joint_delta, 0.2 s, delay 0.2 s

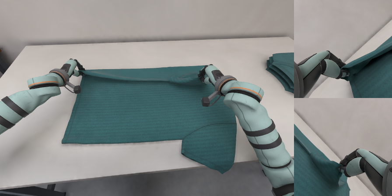R joints 27 36 -3 123 34 -74 49, 583 -262 892, 55 3 -84, 84 4 55, 0, tips 12 39 102, 18 44 105, 3 45 103. L joints 52 54 -39 93 22 -39 72, 698 226 855, 56 -18 -81, -81 8 -58, 0, tips 13 -30 106, 19 -42 105, 4 -39 105. Torso joints 164. Base. Head -5 38. Camera 198 -8 1271, 62 -7 -78, -9 -100 2

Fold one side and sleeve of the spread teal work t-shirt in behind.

R422479481494406619468500t504521488i498483492m501494497 L444461543501388532517500t504466483i496522488m500510494 B500500500 E501501
